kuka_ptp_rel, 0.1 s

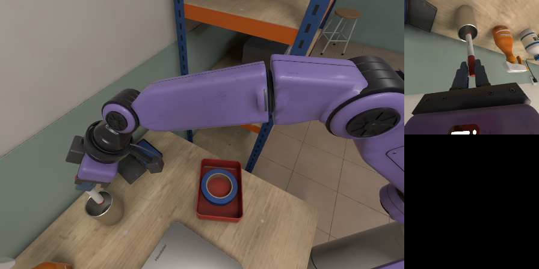R joints -53 -17 49 57 16 38 -24, 262 713 221, 4 61 -79, -100 9 2, 19. Camera 53 523 572, 60 -14 -79, -23 -97 0

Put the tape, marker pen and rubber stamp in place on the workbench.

PTP_REL {A1 0.08, A2 -0.18, A3 1.54, A4 -0.17, A5 0.44, A6 -1.34, A7 -0.51}
GRIP(9.4)
